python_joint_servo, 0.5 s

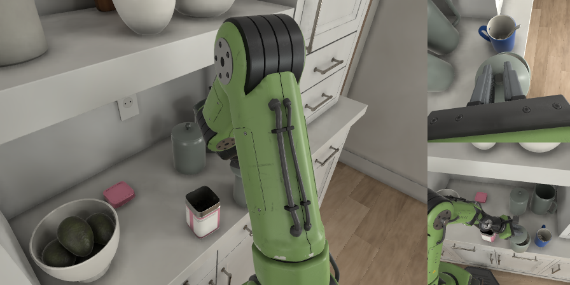R joints 25 26 2 133 32 -11 -136, 326 -299 1096, 23 -66 -72, -94 -33 0, 19. Torso joints 323. Camera -11 194 1594, 55 -57 -61, -71 -70 2
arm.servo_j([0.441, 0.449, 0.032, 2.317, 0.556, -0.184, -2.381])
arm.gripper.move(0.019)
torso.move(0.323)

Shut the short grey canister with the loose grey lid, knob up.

arm.servo_j([0.516, 0.489, 0.032, 2.270, 0.530, -0.199, -2.427])
arm.gripper.move(0.000)
